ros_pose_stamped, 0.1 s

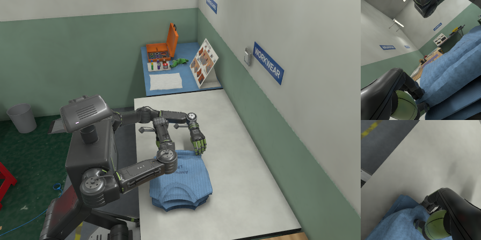R 326 192 74, 2 -51 -86, 7 86 -51, 6, tips 16 41 123, 21 63 125, 5 61 125, -12 58 121, -27 59 109. L 529 174 70, 5 -60 -79, -1 80 -61, 3, tips 16 -33 124, 21 -50 126, 4 -51 127, -12 -48 122, -28 -49 109. Base. Camera 280 -914 1173, 11 78 -61, 99 -16 -2
right_pose: {position: {x: 0.3265, y: 0.1917, z: 0.0744}, orientation: {x: 0.033, y: 0.963, z: -0.266, w: 0.018}}
right_gripper: {position: 0.0062}
right_thumb: {thumb_x: 0.0164, thumb_y: 0.0407, thumb_z: 0.1231}
right_index: {index_x: 0.0213, index_y: 0.0632, index_z: 0.1251}
right_middle: {middle_x: 0.0048, middle_y: 0.0607, middle_z: 0.1254}
right_ring: {ring_x: -0.0125, ring_y: 0.0577, ring_z: 0.1211}
right_little: {little_x: -0.0272, little_y: 0.0586, little_z: 0.1094}
left_pose: {position: {x: 0.5293, y: 0.1745, z: 0.0696}, orientation: {x: -0.010, y: 0.947, z: -0.319, w: 0.023}}
left_gripper: {position: 0.0027}
left_thumb: {thumb_x: 0.0158, thumb_y: -0.0328, thumb_z: 0.1243}
left_index: {index_x: 0.0208, index_y: -0.0505, index_z: 0.1257}
left_middle: {middle_x: 0.0042, middle_y: -0.0506, middle_z: 0.1270}
left_ring: {ring_x: -0.0122, ring_y: -0.0476, ring_z: 0.1220}
left_little: {little_x: -0.0280, little_y: -0.0492, little_z: 0.1095}
base: {forward: 0.0000, left: 0.0000, turn_left: 0.000}

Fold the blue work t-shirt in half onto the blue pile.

right_pose: {position: {x: 0.3264, y: 0.1916, z: 0.0742}, orientation: {x: 0.033, y: 0.963, z: -0.266, w: 0.018}}
right_gripper: {position: 0.0000}
right_thumb: {thumb_x: 0.0164, thumb_y: 0.0448, thumb_z: 0.1191}
right_index: {index_x: 0.0208, index_y: 0.0622, index_z: 0.1236}
right_middle: {middle_x: 0.0038, middle_y: 0.0662, middle_z: 0.1244}
right_ring: {ring_x: -0.0125, ring_y: 0.0687, ring_z: 0.1216}
right_little: {little_x: -0.0287, little_y: 0.0711, little_z: 0.1109}
left_pose: {position: {x: 0.5294, y: 0.1748, z: 0.0694}, orientation: {x: -0.011, y: 0.947, z: -0.320, w: 0.023}}
left_gripper: {position: 0.0000}
left_thumb: {thumb_x: 0.0168, thumb_y: -0.0444, thumb_z: 0.1188}
left_index: {index_x: 0.0208, index_y: -0.0531, index_z: 0.1237}
left_middle: {middle_x: 0.0041, middle_y: -0.0561, middle_z: 0.1250}
left_ring: {ring_x: -0.0137, ring_y: -0.0641, ring_z: 0.1235}
left_little: {little_x: -0.0305, little_y: -0.0642, little_z: 0.1120}
base: {forward: 0.0000, left: 0.0002, turn_left: 0.000}
